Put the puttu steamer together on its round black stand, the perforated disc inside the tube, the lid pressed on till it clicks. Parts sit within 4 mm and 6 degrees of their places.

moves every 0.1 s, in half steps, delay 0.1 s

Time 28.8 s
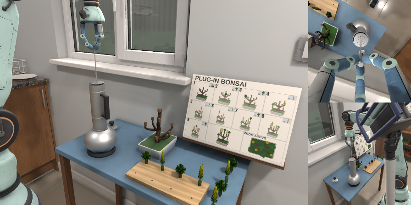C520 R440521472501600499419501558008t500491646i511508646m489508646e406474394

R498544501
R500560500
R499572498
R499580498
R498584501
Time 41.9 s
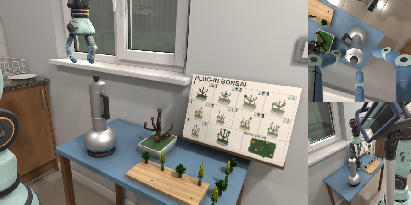C520 R433531459500600501419500558060t500462647i533519646m467519647e400471378

hold
hold
hold
hold
hold
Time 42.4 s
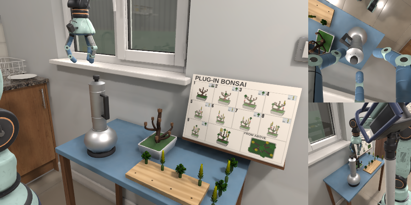C520 R433530459500600501419500558060t500462647i533519646m467519647e400471378

hold
hold
hold
hold
hold
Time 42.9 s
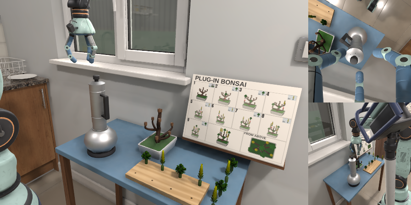C520 R433530459500600501419500558060t500462647i533519646m467519647e400471378

done
